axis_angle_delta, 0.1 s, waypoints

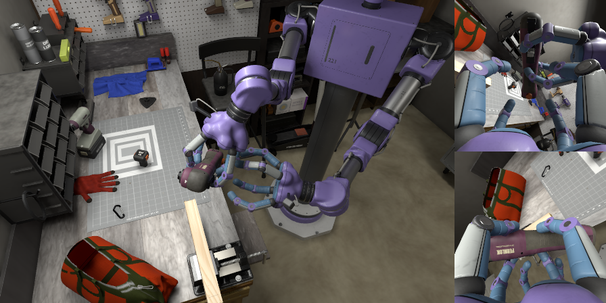R 852 -185 321, 47 -26 -84, -70 47 -54, 68, tips 0 -44 177, 35 -5 175, -8 44 177, -53 7 177. L 791 -104 285, 29 -95 8, 22 15 96, 113, tips 0 66 179, 66 0 179, 0 -67 179, -66 0 179. Camera 1254 137 948, -58 -35 -74, -53 85 1

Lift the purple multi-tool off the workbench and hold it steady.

right position: 0.0 0.0 0.2; rotation: 0.12 -0.99 -0.03 0.2; gripper: 5.3; thumb: -0.1 2.4 -1.1; index: -2.9 2.5 -1.7; middle: 2.8 -3.6 -2.0; ring: 3.1 -2.8 -1.4
left position: 1.3 -3.9 0.0; rotation: 0.96 0.10 -0.28 0.7; gripper: 9.6; thumb: 0.0 -0.9 0.0; index: -0.9 0.0 0.0; middle: 0.0 0.9 0.0; ring: 0.9 0.0 0.0
